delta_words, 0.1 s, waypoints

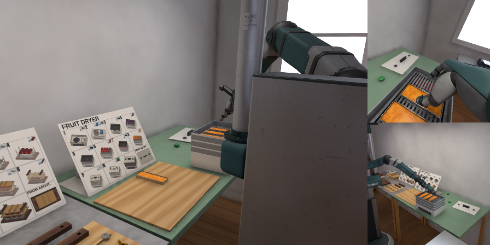R 211 318 1318, -43 88 20, 42 0 91, 34, tips 15 13 125, 15 81 125, 6 43 74. Base. Camera 548, 1 26 97, 100 -2 0

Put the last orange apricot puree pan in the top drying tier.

R right 0 open 1t500499500i500500500m500500500 B497500501
